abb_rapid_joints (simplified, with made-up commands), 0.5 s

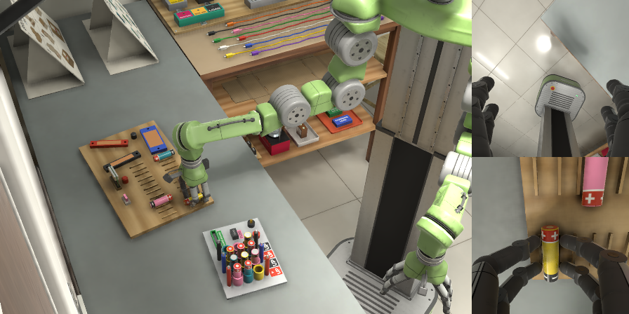R joints 29 2 72 21 39 -117 121, 504 -433 32, 0 0 -100, -35 -94 0, 21, tips 19 -19 147, 18 19 147, -18 19 146, -18 -19 146. L joints 11 -16 92 40 111 158 -151, 491 273 160, 0 0 -100, 31 -95 0, 126, tips 18 74 147, 18 -74 147, -18 -74 147, -18 74 147. Torso joints 800. Base. Camera 1392 463 1415, -55 -46 -70, -63 78 -1
T_ROB_R: MoveAbsJ [29.1,1.6,72.2,21.3,39.0,-116.8,120.7], v10, fine, tool0;
T_ROB_R: g_MoveTo 21.5;
T_ROB_R: Set_thumb [18.5,-18.6,146.6];
T_ROB_R: Set_index [18.4,18.9,146.7];
T_ROB_R: Set_middle [-18.4,19.0,146.3];
T_ROB_R: Set_ring [-18.4,-18.8,146.3];
T_ROB_L: MoveAbsJ [10.7,-15.7,92.2,40.0,111.4,158.0,-151.4], v10, fine, tool0;
T_ROB_L: g_MoveTo 126.1;
T_ROB_L: Set_thumb [18.4,74.0,146.6];
T_ROB_L: Set_index [18.4,-74.1,146.5];
T_ROB_L: Set_middle [-18.4,-74.1,146.5];
T_ROB_L: Set_ring [-18.4,74.1,146.5];
Set_torso [800.1];
Set_base [0.0,0.0,0.0];

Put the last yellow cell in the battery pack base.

T_ROB_R: MoveAbsJ [29.2,1.3,72.3,21.4,38.9,-116.7,120.5], v10, fine, tool0;
T_ROB_R: g_MoveTo 0.0;
T_ROB_R: Set_thumb [18.6,-3.3,141.1];
T_ROB_R: Set_index [18.4,-2.0,138.2];
T_ROB_R: Set_middle [-18.4,-1.0,138.6];
T_ROB_R: Set_ring [-18.4,0.3,138.6];
Set_base [-0.1,0.2,0.0];
